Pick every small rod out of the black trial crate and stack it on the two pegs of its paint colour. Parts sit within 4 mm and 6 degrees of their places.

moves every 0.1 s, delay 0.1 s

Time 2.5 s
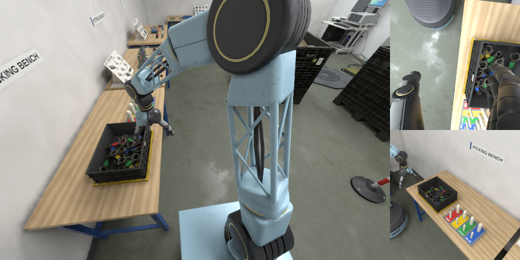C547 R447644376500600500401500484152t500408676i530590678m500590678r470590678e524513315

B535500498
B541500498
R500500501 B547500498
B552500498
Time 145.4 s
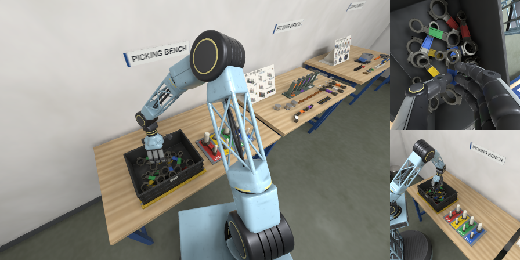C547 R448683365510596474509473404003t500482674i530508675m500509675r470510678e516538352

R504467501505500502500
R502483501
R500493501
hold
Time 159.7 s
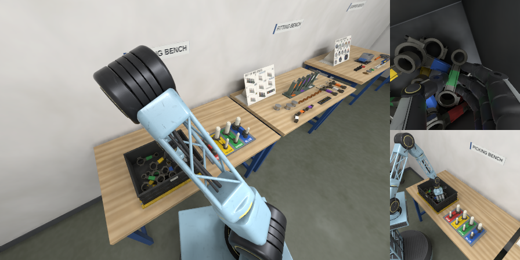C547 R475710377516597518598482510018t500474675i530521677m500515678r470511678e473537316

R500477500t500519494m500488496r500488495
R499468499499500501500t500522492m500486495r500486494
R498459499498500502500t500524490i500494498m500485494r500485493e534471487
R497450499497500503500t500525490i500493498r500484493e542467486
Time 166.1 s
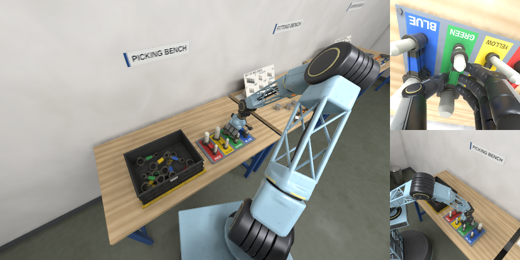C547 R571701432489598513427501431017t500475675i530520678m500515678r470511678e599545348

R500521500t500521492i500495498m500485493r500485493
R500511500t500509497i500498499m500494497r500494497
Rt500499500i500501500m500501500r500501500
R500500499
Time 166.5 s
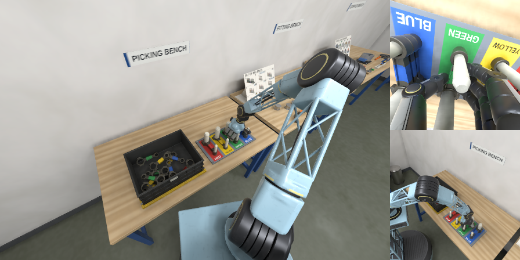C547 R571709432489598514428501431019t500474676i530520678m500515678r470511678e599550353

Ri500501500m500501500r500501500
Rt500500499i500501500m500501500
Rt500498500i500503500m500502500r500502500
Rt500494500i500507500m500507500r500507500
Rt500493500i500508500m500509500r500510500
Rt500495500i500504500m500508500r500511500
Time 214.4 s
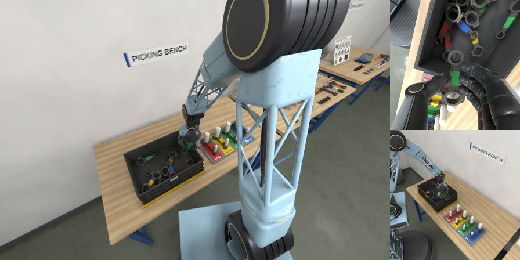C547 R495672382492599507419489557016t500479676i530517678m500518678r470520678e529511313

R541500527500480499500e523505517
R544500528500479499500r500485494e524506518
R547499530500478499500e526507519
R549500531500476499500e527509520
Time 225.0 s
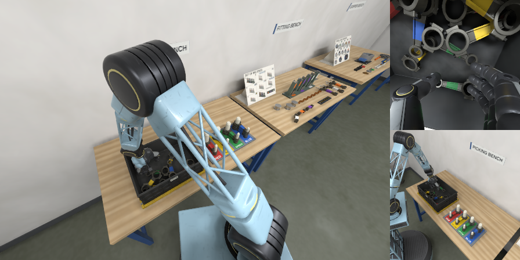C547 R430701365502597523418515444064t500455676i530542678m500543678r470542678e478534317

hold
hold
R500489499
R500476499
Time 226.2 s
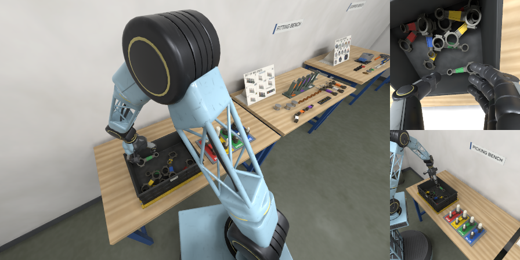C547 R429673365507599515402510482064t500455676i530542678m500543678r470543678e493522311

R495499503495544505500
R495500503496543506500
R494503503497543507500
R494505503498542506500
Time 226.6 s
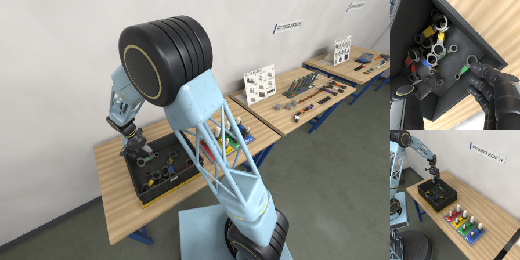C547 R426673366506600504410503543064t500455676i530542678m500543678r470543678e490524313

R494509502499537506500
R494511503500530505500
R496509502501518503500
hold
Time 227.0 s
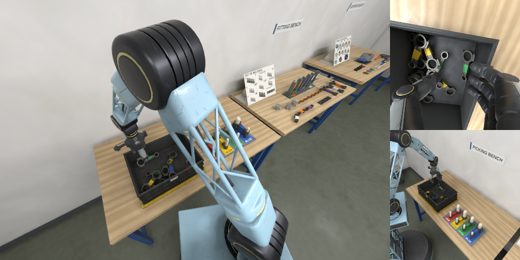C547 R423677367500600501441499581064t500455676i530542678m500543678r470543678e487526313

hold
hold
hold
hold
R510498498499492501500
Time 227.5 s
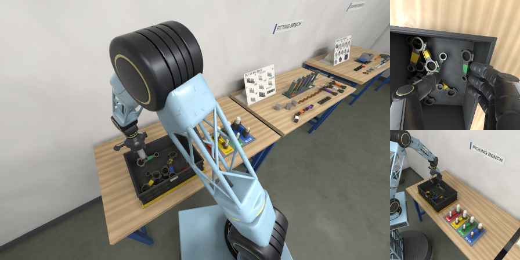C547 R423677367499600502443498582064t500455676i530542678m500543678r470543678e486526312

R520497495498483502500
R532494494497474503500e531486507
R538493492496469504500
R543495490496466503500
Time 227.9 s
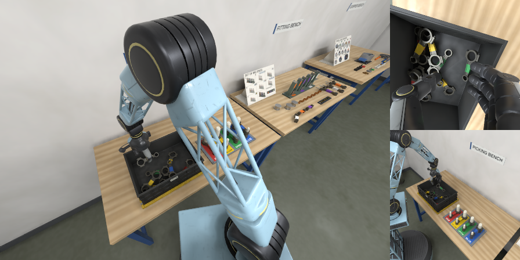C547 R430676366497600500427498568064t500455676i530542678m500543678r470543678e493523314

R546497490495466503500
R545500490495469502500
R540504491496478501500
R531507493498486500500
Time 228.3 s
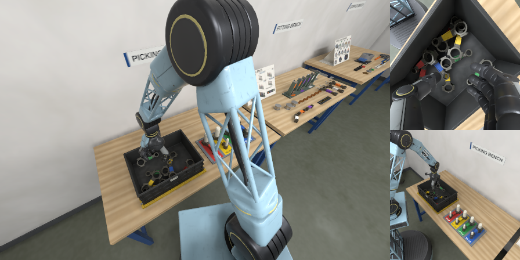C547 R448675361494599492404496527064t500455676i530542678m500543678r470543678e509518318

R518506496
R507503499499498499500
hold
hold
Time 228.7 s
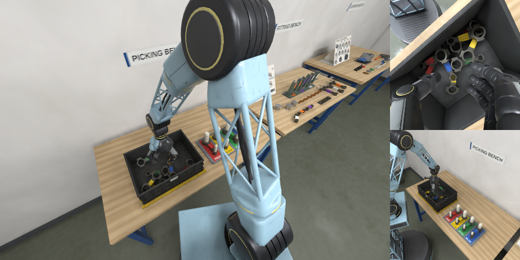C547 R457677359495599489401497515064t500455676i530542678m500543678r470543678e514517319

hold
R502505496501496502500t500503500i500497500m500497500r500497500
R503510492502493504500t500506500i500494500m500494500r500494500
R505513490502491505500t500510500i500491500m500491500r500491500
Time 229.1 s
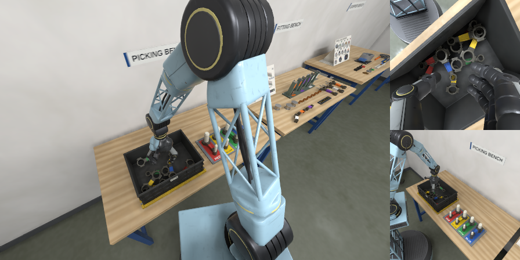C547 R457678359495599489401496513063t500456676i530542678m500542678r470542678e514517320

R504513490502490505500t500511500i500489500m500489500r500489500
R505514490502490506500t500512500i500488500m500488500r500489500
R504513490503490506500t500512500i500488500m500488500r500488500
R505513490502490506500t500508500i500493500m500493500r500493500
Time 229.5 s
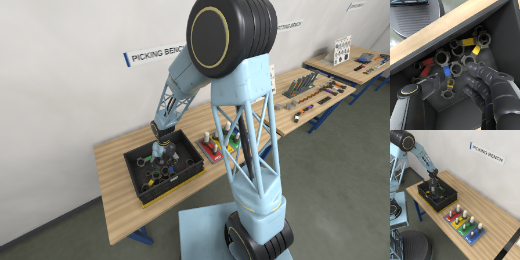C547 R458683355489599491401489499040t500467676i530530678m500530678r470531678e517518322

R505513490502490506500t500508498i500496499m500496499r500496499
R505513491501490506500t500502500i500498500m500498500r500499500
R505513490501490506500t500503500i500496500m500496500r500496500
R505514490501491506500t500508498i500496499m500496499r500496499
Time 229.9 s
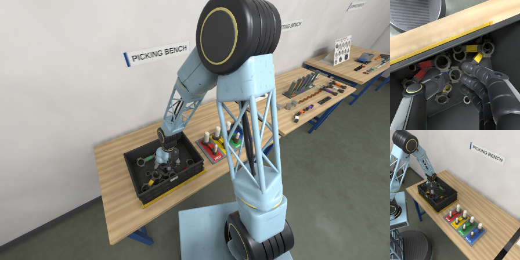C547 R460689351482598492403481484024t500476675i530523678m500523678r470523678e521519328

R505514490501491505500t500501500i500499500m500499500r500499500
R504514491500491505500t500502500i500499500m500499500r500499500
R503515493500492505500t500506498i500495499m500496499r500496499
R503516495500494504500t500499500i500499500m500499500r500499500
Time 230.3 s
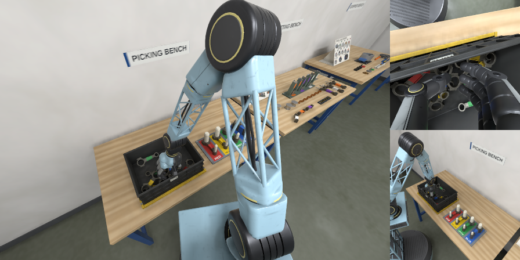C547 R462694347476597490408474471018t500479675i530520678m500520678r470521678e526523336

R503516496500496503500
R502517497r500501501
R501516499t500498501
R500510500i500501500
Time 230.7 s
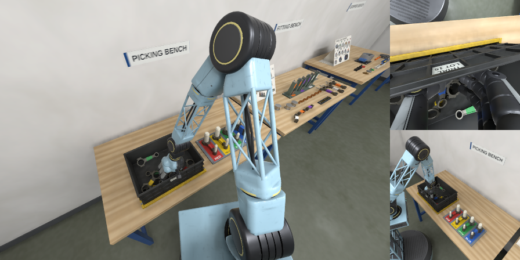C547 R463701345473595489411470466016t500479675i530519678m500519678r470519678e528529345

hold
hold
hold
Rt500501500i500499500m500499500r500498500
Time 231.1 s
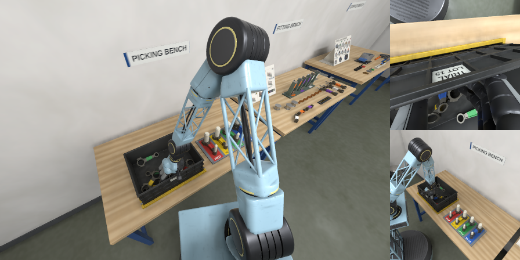C547 R463704345472595489411470466018t500478676i530520678m500519678r470520678e527531347

Rt500504500i500496500m500496500r500495500
Rt500504500r500495500
Rt500504500i500495500m500496500r500495500
Rt500504500i500495500m500496500r500495500
Rt500504500i500495500m500496500r500495500
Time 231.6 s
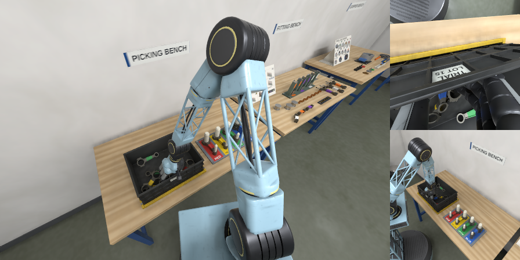C547 R463704345472595489411470466010t500482676i530516678m500515678r470515678e527531347

Rt500504500i500495500m500496500r500494500
Rt500504500i500495500m500501500r500495500
Rt500500501i500499500m500499500r500499500
Rt500509496i500497498m500494498r500496498
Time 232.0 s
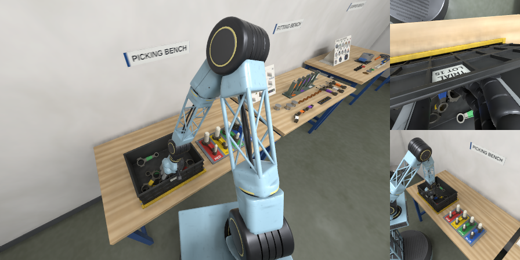C547 R463704345472595489411470466005t500485676i530510678m500513678r470509678e527531347

Rt500518491i500492496m500489496r500492496
Rt500525487i500489495m500485494r500488494
hold
Ri500491496m500484494r500488495
hold
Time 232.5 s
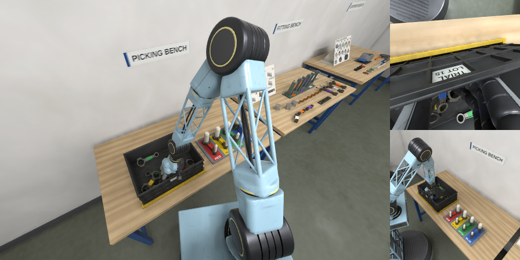C547 R463704345472595489411470466001t500488675i530506676m500512678r470506677e527531347

hold
R500493500
R500485500
R500478500
R500473500500500499500
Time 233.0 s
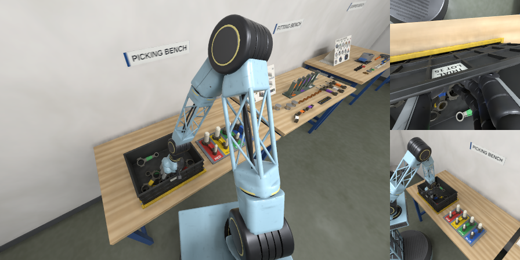C547 R463701345472595489411470466001t500488675i530506676m500512678r470506677e528529345

R499465501501500497500
R499457502502500496500
R498453502502500496500
R499452503501500495500e503473450
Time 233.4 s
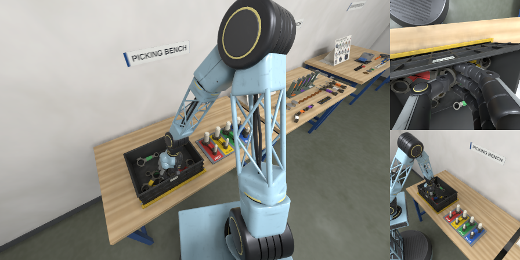C547 R462688346475596490410473465001t500487676i530506676m500512678r470505677e532520332

R498452503501500495500e502476450
R497452503502500495500e503480452
R498453503502500495500t500524486m500485493r500491495e504484455
R499455503501500495500e504487460
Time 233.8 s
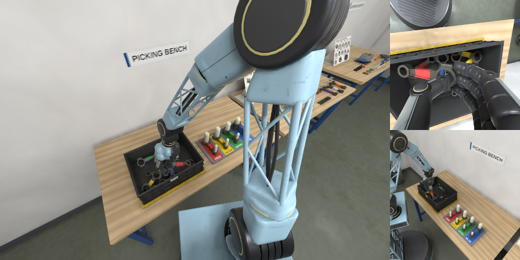C547 R462669347480598492409479465001t500487676i530506676m500512678r470505677e534510312

R498463502501500496500
R499473502501500497500
R500485501
R500493501
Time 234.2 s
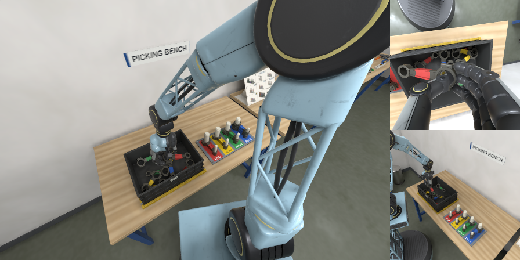C547 R461654348485599494408484464001t500487675i530506676m500512677r470505677e536505298

hold
hold
hold
R504499511500503499500
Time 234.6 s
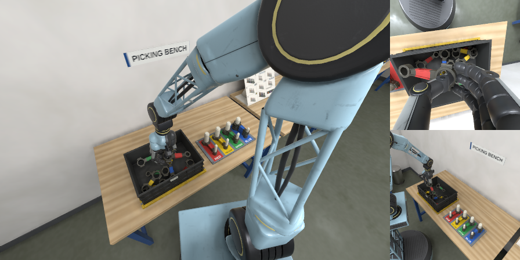C547 R461652348486599494408484464001t500487675i530506676m500512677r470505677e536505297

R509499524500507498500
R516499539499512497500
R520499548499516497500
R521499554499518497500t500524487r500491497
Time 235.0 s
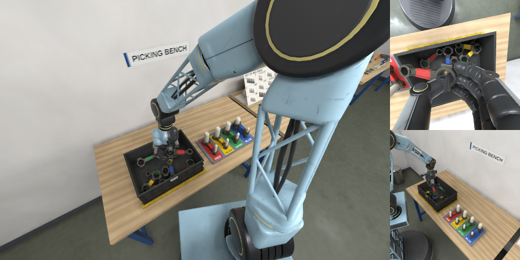C547 R464652357487599495405486473001t500487675i530506676m500512677r470505677e536506301

R522499556499518497500
R522499557499518497500
R523498556499518497500
R522498556499518497500
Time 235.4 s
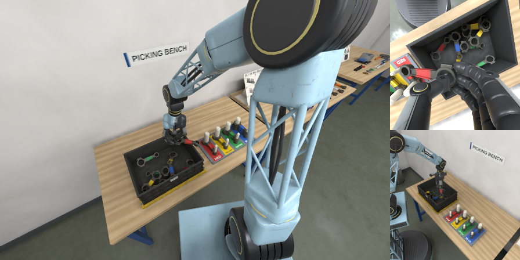C547 R473652380489599495401489498001t500487675i530506676m500512677r470506677e537510313

R522499556499518497500
R522499557499519498500
R522499557499519498500
R522498556499518498500
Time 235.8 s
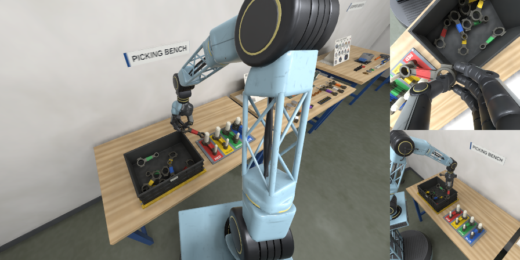C547 R482652403490599495403492525001t500487675i530506676m500512677r470506677e537515325

R522499556498518498500
R522499556498518498500
R523499557498518499500
R522498557498518499500
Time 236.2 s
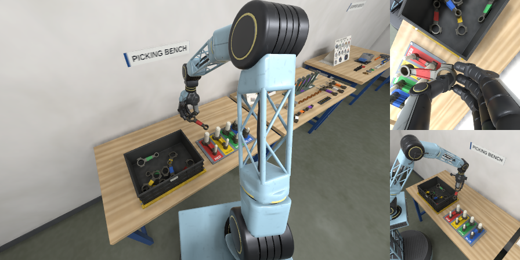C547 R491652426491599494413495549001t500487675i530506676m500512677r470506677e537524339

R523499557498519499500
R522500556498518499500
R522501555498518499500
R520508552499517499500
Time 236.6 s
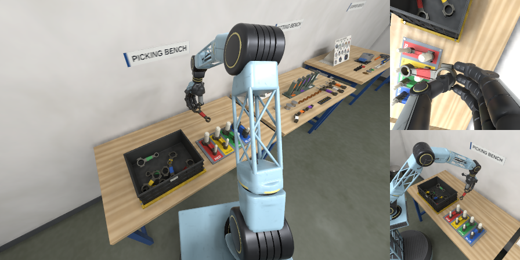C547 R500652450490599493429498570001t500487675i530506676m500512677r470506678e538535353

R518518547499515500500
R514532535499511500500
R509541523499508500500
R504547510
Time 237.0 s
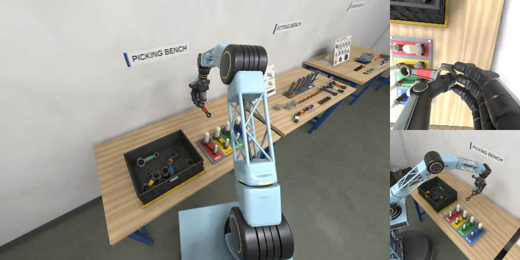C547 R508659469488599492445500584001t500487675i530506676m500512677r470506678e538550367

R501547503
R501548499
R500547499
R499544502
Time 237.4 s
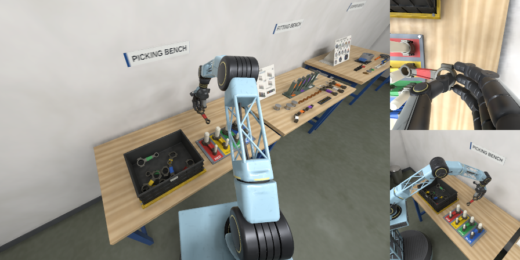C547 R509678472488599492448500586001t500487675i530506676m500512677r470506678e538560374

R497540506
R494534510
R492529512
R491525514
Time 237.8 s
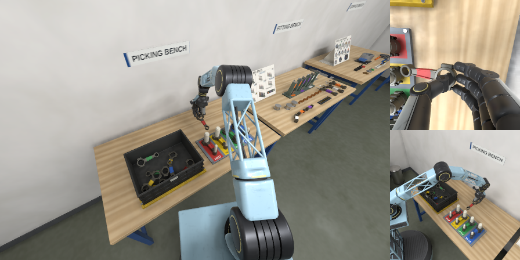C547 R508696474488599492448500585001t500487675i530506676m500512677r470506678e537571380

R491525514
R491525514
R493525512
R496521509
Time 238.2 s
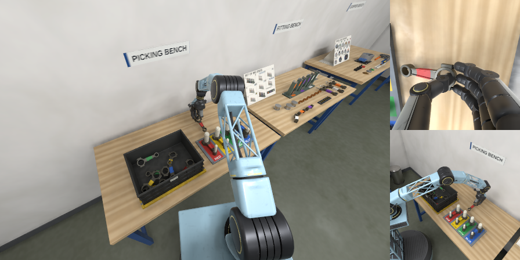C547 R504707480488599492448500585001t500487675i530506676m500512677r470506678e534583385

R498518504t500519491i500493497m500488496r500493497
R499510501t500506497i500497499m500496499r500498499
Rt500499500i500501500m500501500r500501500
hold
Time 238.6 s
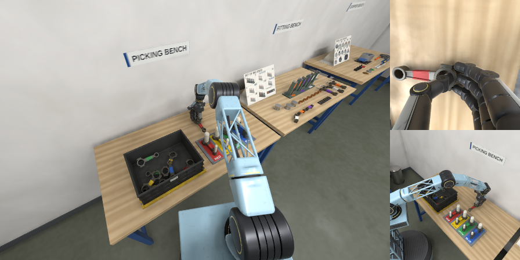C547 R503715482488599492448501585002t500487675i530506676m500512678r470506678e533591388

Rt500499500i500501500r500501500
Ri500501500m500501500r500501500
R500500500t500497500i500503500m500503499r500503500
Rt500493500i500509501m500507500r500509500
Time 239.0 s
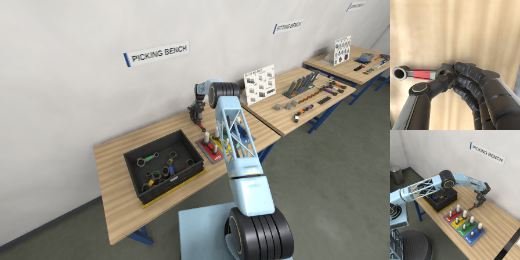C547 R503714483488599493448500585005t500485676i530507676m500514678r470507678e532591388

Rt500493500i500511501m500507500r500512500
Ri500509501
Rm500501500
hold
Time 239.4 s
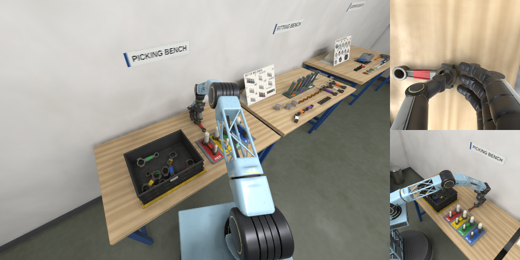C547 R503714483488599492448500585018t500479676i530517677m500521678r470518678e532591388

hold
Ri500501500
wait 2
R500489500
R500478499500502500500
R502470497501510500500
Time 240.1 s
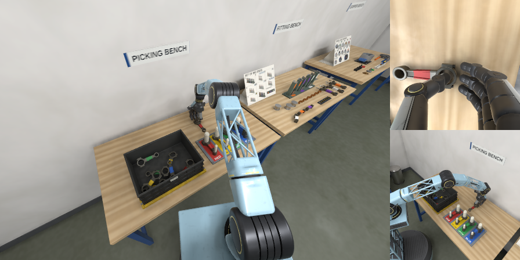C547 R503713482488599492448501585019t500478676i530520678m500520678r470520678e532590387

R504471492501520499500t500497500i500502500m500502500r500502500
R505477489502531498500t500494500i500506500m500505500r500506500
R506484487502539497500t500491500i500509500m500509500r500509500
R507491486501543496500t500489500i500511500m500511500r500511500
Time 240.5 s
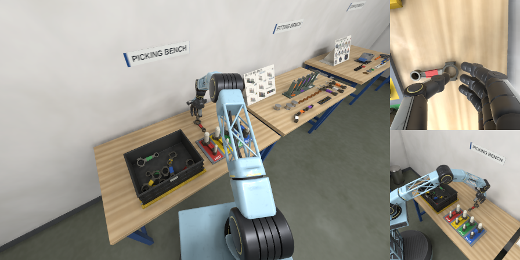C547 R504702480488599497472499596023t500476676i530522678m500522678r470522678e531577383

R508494486500543496500t500490500i500510500m500510500r500510500
R509495487500543496500
R509495487500543495500m500503500r500503500
R508495487499542495500
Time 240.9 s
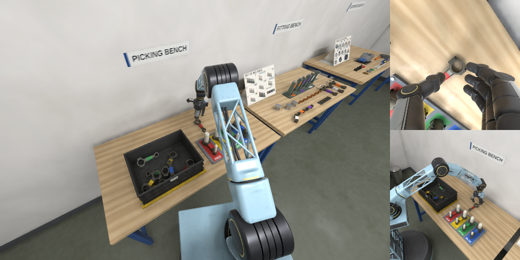C547 R507699475494600504533498595046t500465676i530534678m500534678r470534678e523567376

R505495487498540496500
R505496490498534497500
R504497492498526498500
R502499495499514499500
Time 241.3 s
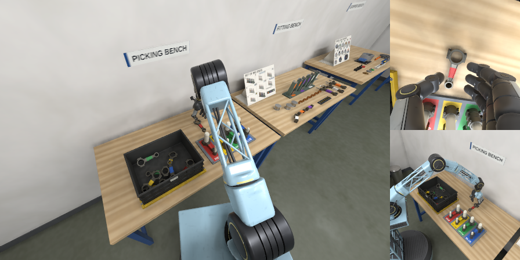C547 R510697470501600503578497562048t500463676i530535678m500535678r470534678e513564371

R500500498500505499500
R500500500
hold
hold
